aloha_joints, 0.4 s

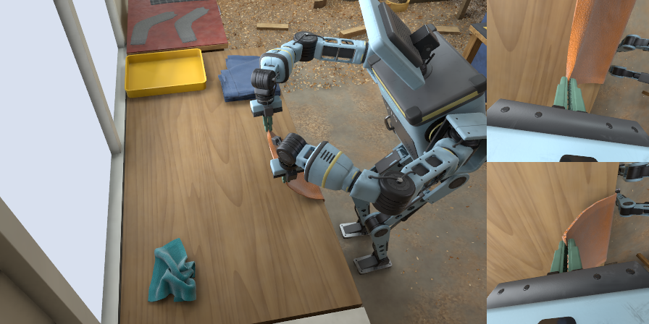R joints 121 25 -86 75 -78 89 -40, 586 -109 148, -8 21 -97, -100 -2 8, 4. L joints 125 31 -91 78 -74 86 -41, 585 151 149, -6 -22 -97, -100 -2 7, 4. Torso joints 378. Base. Camera 894 952 1198, -13 -65 -75, -98 19 0
[2.177, 0.549, -1.596, 1.368, -1.299, 1.498, -0.722, 0.04, 2.115, 0.443, -1.498, 1.312, -1.364, 1.554, -0.701, 0.04, 0.378, 0.000, 0.000, 0.000]

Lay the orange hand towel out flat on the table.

[2.080, 0.427, -1.616, 1.093, -1.326, 1.470, -0.888, 0.02, 2.032, 0.316, -1.523, 1.020, -1.400, 1.521, -0.881, 0.01, 0.379, 0.000, 0.000, 0.000]
